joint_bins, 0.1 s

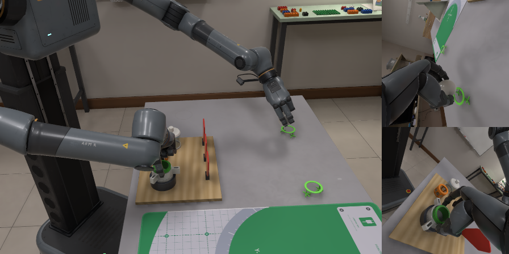R joints 39 48 -61 79 -78 62 85, 468 -89 829, 9 2 -100, -40 92 -1, 31, tips 17 13 124, 26 79 125, 6 44 66, -13 42 59. L joints 35 44 -44 68 66 -30 -49, 713 301 827, 41 22 -89, -55 83 -5, 39, tips 17 -19 123, 26 -74 124, 6 -73 124, -13 -40 60. Torso joints 721. Camera 888 -680 1426, -40 73 -55, 89 46 -4

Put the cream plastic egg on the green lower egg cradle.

128 128 128 128 128 128 128 97 128 127 128 129 130 128 128 128 128 128 128 128 125 133 128 144 131 122 127 63 128 128 128 128 128 128 128 128 128 128 128 128 128
